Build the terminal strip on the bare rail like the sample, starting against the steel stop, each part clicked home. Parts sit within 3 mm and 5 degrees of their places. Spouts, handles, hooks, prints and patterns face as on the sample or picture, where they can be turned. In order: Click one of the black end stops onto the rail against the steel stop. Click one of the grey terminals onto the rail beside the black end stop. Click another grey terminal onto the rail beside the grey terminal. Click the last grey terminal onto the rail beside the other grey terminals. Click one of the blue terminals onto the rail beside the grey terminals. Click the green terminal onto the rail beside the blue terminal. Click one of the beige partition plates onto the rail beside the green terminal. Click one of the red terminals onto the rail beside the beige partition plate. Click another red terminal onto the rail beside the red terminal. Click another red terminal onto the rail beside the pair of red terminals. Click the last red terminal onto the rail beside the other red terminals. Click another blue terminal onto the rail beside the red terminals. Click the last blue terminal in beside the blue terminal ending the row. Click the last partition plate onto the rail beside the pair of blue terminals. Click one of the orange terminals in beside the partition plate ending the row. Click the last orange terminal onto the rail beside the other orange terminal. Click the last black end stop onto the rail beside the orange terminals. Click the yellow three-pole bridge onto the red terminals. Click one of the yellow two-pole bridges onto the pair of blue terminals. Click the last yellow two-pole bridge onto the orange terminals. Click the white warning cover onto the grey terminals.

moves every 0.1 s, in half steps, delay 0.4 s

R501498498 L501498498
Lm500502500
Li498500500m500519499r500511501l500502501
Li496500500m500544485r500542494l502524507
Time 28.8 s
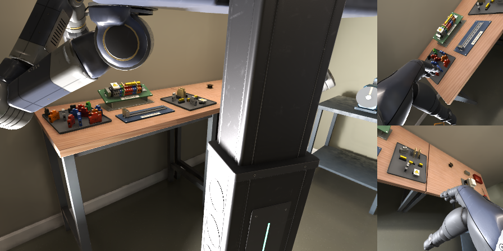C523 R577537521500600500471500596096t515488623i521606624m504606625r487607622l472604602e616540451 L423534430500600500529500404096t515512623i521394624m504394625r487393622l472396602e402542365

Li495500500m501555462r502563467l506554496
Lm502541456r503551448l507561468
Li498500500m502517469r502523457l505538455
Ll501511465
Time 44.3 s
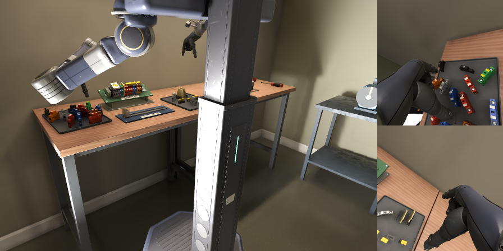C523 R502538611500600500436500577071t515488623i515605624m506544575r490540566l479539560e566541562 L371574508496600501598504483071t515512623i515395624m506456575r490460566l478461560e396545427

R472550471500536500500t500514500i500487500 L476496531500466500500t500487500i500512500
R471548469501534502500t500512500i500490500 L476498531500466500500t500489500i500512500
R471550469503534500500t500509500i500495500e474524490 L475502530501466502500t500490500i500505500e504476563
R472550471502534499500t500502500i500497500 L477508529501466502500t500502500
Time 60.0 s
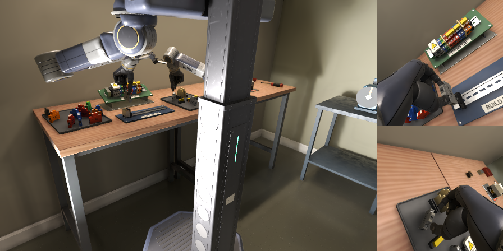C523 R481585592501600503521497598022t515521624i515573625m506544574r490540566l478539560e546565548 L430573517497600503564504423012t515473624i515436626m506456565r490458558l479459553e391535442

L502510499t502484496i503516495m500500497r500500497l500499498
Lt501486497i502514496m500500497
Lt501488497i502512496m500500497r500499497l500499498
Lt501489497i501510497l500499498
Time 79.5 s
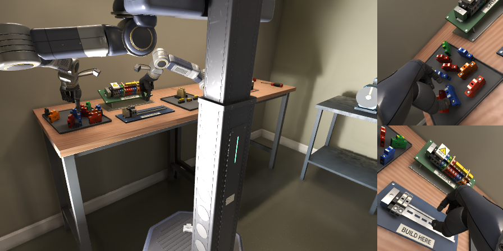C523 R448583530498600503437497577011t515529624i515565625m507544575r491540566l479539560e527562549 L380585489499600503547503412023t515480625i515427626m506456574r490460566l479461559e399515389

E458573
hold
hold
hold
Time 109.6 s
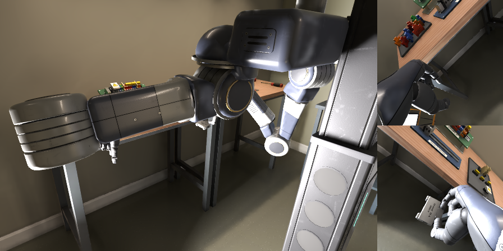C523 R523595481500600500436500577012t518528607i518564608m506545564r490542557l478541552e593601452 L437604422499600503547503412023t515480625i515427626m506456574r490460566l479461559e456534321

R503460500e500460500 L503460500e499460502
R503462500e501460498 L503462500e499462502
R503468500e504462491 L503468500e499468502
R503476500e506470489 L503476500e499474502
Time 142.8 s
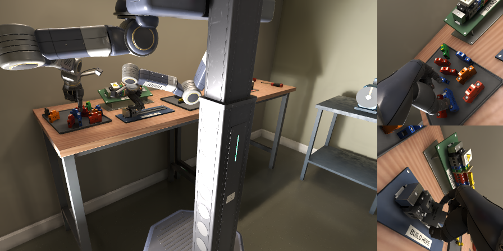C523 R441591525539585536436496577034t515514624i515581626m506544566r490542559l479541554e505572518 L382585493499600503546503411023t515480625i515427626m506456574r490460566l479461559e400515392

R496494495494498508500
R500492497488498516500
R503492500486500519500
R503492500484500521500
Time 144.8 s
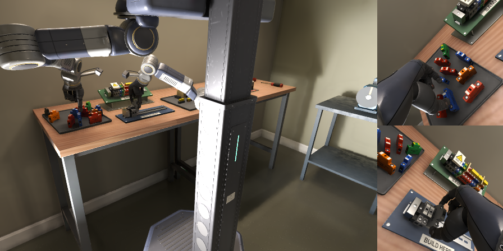C523 R437589522497600503436496577034t514514624i515581626m506544566r490542559l479541554e521579516 L382585492499600503546503411023t515480625i515427626m506456574r490460566l479461559e400515392

R508502503512498484500
R508506503516498479500
R505510504516500479500
R503510500513500482500
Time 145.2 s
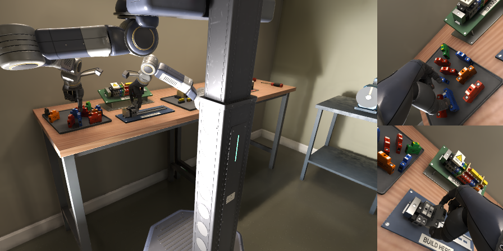C523 R437589522499600504436496577034t514514624i515581626m506544566r490542559l479541554e521579516 L382585492499600503546503411023t515480625i515427626m506456574r490460566l479461559e400515392

R503510500507500490500
R503508500502498497500
hold
R503500500
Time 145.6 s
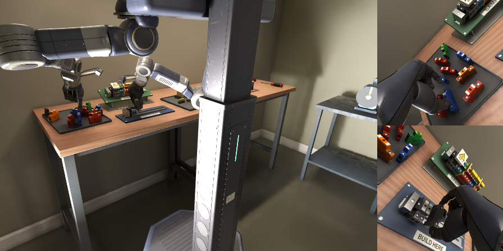C523 R439590523512598514435497576034t515514624i515581626m506544566r490542559l479541554e516577517 L382585492499600503546503411023t515480625i515427626m506456574r490460566l479461559e400515392

hold
hold
R501500498504502498500
R500502497508502493500
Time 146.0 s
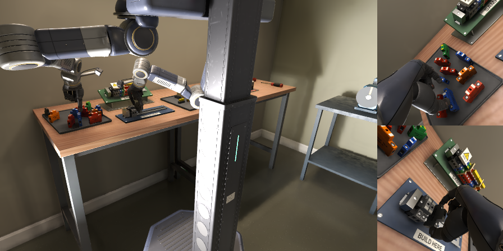C523 R439592524517597518434498575034t515514624i515581626m506544566r490542559l479541554e515577517 L382585492499600503546503411023t515480625i515427626m506456574r490460566l479461559e400515392

R500502497507502490500
R501502498506502492500
R501504498504500495500
R503508500
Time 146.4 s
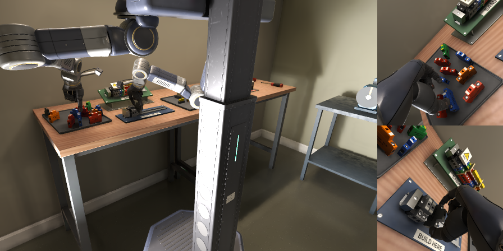C523 R439592523518596519435497576034t515514624i515581626m506544566r490542559l479541554e514577517 L382585493499600503546503411023t515480625i515427626m506456574r490460566l479461559e400515392

R503508500
R503506500
R502504501
hold
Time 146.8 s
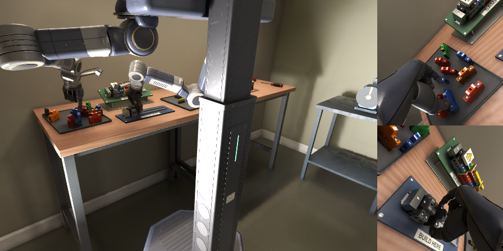C523 R439593523524594523435498576034t515514624i515581626m506544566r490542559l479541554e512575517 L381586492499600503546503411023t515480625i515427626m506456574r490460566l479461559e400515392

hold
hold
Rt501503500i500497500
Rt499500500i500500501
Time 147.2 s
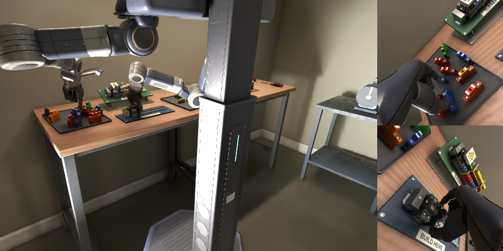C523 R439595523524594523435498576034t515514624i515581626m506544566r490542559l479541554e512576517 L382585492499600503546503411023t515480625i515427626m506456574r490460566l479461559e400515392

Rt500498500i500502500
Rt500497500i500503500
Rt500496500i500504499
Rt500494500i500505500m500500502r500500502l500500501
Ri500504500m500500505l500499503
Rt501497500m500500506l500499504
Rm500500505r500500502l501499504
Rm500500503
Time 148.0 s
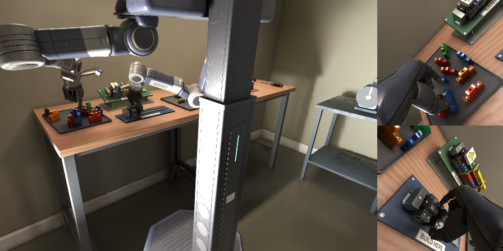C523 R439595523524594523435498576039t514510624i515584626m506544566r490542559l479541554e512576517 L382586493499600503546503411023t515480625i515427626m506456574r490460566l479461559e400515392

Rr500500502
Rm500500501r500500502l500500501
hold
Rr500500502
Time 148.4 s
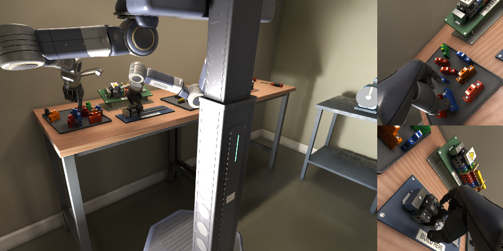C523 R439595523524594523435498576045t515506624i515588626m506544573r490541563l479539559e512576517 L382585492499600503546503411023t515480625i515427626m506456574r490460566l479461559e400515392

Rr500499501
R503496500
R503490500r500499501
R503484500
R503482500
R503480500t500508500i500493500
R503480500t500512500i500490500
R504480501498500506500t500511500i500490500
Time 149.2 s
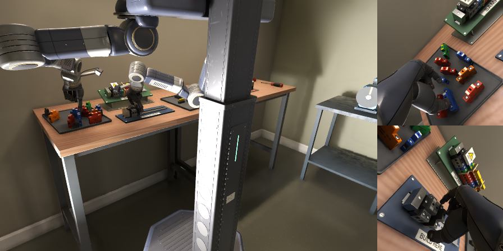C523 R439594523524594523435498576045t515506624i515588626m506544574r490540566l479539560e512575517 L382585492499600503546503411023t515480625i515427626m506456574r490460566l479461559e400515392

R504480501490500513500t500499500i501500500
R506480502484502521500t500504499i501495499m500500498r500500498l500500499
R508480503479502527500t500501500i500495500m500500501r499500500l501500500
R508482503479500527500t500504500m500500501l501500500
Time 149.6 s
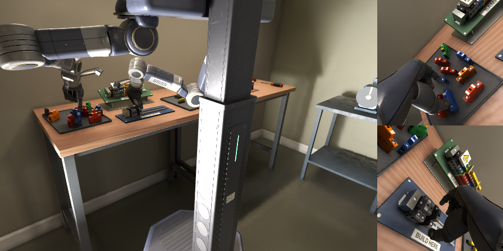C523 R439590523524594523435498576036t515512624i515582626m506544574r490540566l479539560e510575517 L382585492499600503546503411023t515480625i515427626m506456574r490460566l479461559e400515392

R508482503483500522500t500504500m500500501r500500501l500500501
R506486502489502514500i500496499l499500500
R503494502494500508500t500506500i500493499m500500497r500500497l500500498
R503500502t499500500i500498500m500501500r500501500l501500500
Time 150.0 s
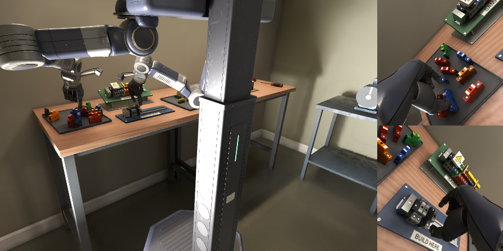C523 R439586523510599512436497577028t515517624i515575625m506544573r490540565l479539559e515577517 L382585492499600503546503411023t515480625i515427626m506456574r490460566l479461559e400515392

Ri500502500m500500501r500500501
Rt500498500l500500501
hold
hold
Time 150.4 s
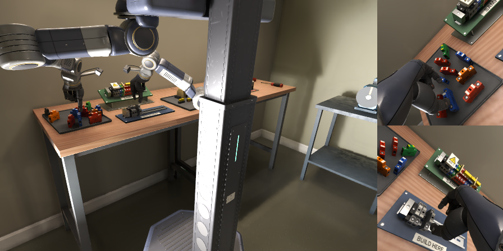C523 R439583524498600503437496577021t515521624i515571625m506543573r490540565l478539559e519579516 L382585492499600503546503411023t515480625i515427626m506456574r490460566l479461559e400515392

Re497494518
Re498490536
Re496486545
Re494482551
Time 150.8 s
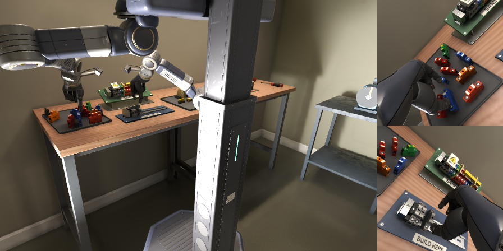C523 R439584524498600503436496577023t515521624i515573625m506543574r490540566l479539560e520579516 L382585492499600503546503411023t515480625i515427626m506456574r490460566l479461559e400515392

Re493478552
Re492474554
R501498498e491470556
Re489464557
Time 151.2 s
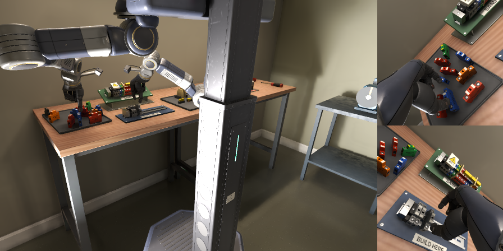C523 R439584524498600503437496577023t515521624i515573625m506543574r490540566l478539560e519577522 L382586493499600503546503411023t515480625i515427626m506456574r490460566l479461559e400515392

Re488460559
Re487454558
Re487452553
R503498500e492468534
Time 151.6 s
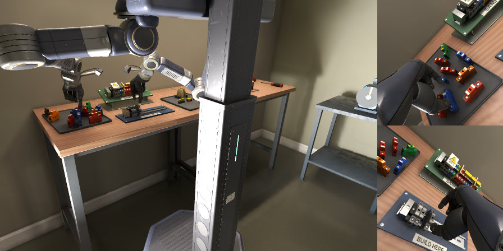C523 R439584524497600503436496577023t515521624i515573625m506543574r490540566l478539560e518572534 L382585492499600503546503411023t515480625i515427626m506456574r490460566l479461559e400515392

Re496488512
hold
R503498500
hold
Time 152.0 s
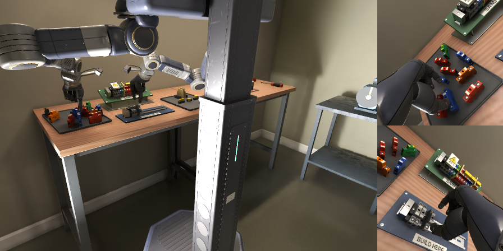C523 R439584524498600503437496577023t515521624i515573625m506543574r490540566l478539560e515562546 L382585493499600503546503411023t515480625i515427626m506456574r490460566l479461559e400515392

R503502500
R503508500
R502516501
R502524501
R503528500t500505500i500497500
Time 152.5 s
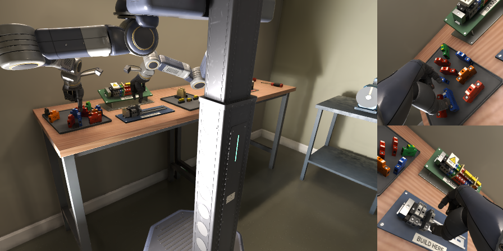C523 R439584524498600503437496577023t515521624i515573625m506543574r490540566l478539560e515560548 L382585492499600503546503411023t515480625i515427626m506456574r490460566l479461559e400515392

R503520500
R503512500t500505500i500496500
R503506500t500504500i500497500
Rt500503500i500496500
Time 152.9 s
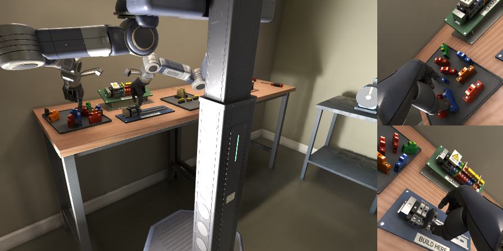C523 R439588524498600503436496577023t515521624i515573625m506543574r490540566l478539560e516562547 L382585492499600503546503411023t515480625i515427626m506456574r490460566l479461559e400515392

Rt500503500i500496500
Rt500501500i499500500
Rt500506499i500495499m500500499r500500499l500500499
R503496500t501514496i502488496m500500497r500500497l501500497
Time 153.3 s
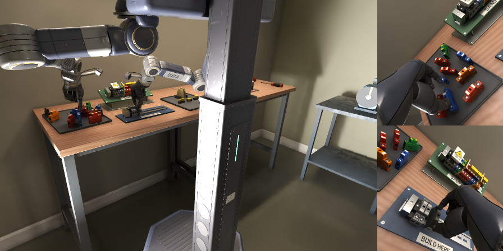C523 R439591524498600503436496577015t515526624i515568625m506543574r490540566l478539560e518563546 L382585492499600503546503411023t515480625i515427626m506456574r490460566l479461559e400515392

R503486500t502520494i503482494
R501478498m500500497r500500497l501501497
R496478495t502520494i503482494m500500497r500500497l501500498
R493484492m500500497r500500497l500500498
